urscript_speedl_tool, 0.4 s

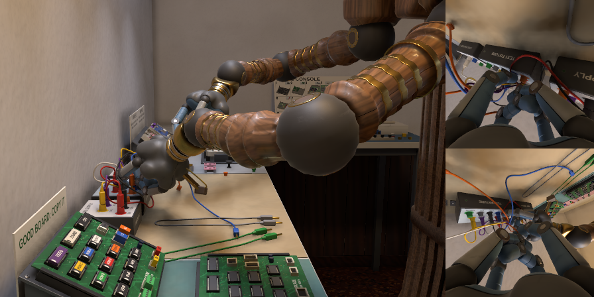R -94 224 1285, -43 59 -69, 4 -74 -67, 0, tips 0 21 146, 9 0 174, 0 -24 105, -10 0 174. L -212 310 1208, -61 57 55, 24 80 -56, 0, tips 0 -22 148, 19 -1 178, 0 23 107, -22 -1 180. Base. Camera 383, 0 18 98, 100 0 0

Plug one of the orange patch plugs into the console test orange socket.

speedl(in_tool([0.000, 0.000, 0.000, 0.00, 0.00, 0.00]), a=5) # right
rq_move(255) # right
set_thumb([0.000, -0.003, 0.001]) # right
set_index([0.000, 0.000, 0.000]) # right
set_middle([0.000, 0.000, 0.000]) # right
set_ring([0.000, 0.000, 0.000]) # right
speedl(in_tool([-0.006, -0.020, -0.014, -0.09, 0.06, 0.03]), a=5) # left
rq_move(255) # left
set_thumb([0.000, 0.000, -0.003]) # left
set_index([0.000, 0.000, 0.000]) # left
set_middle([0.000, 0.001, -0.003]) # left
set_ring([0.000, 0.000, 0.000]) # left
set_base([0.000, 0.000, 0.000])
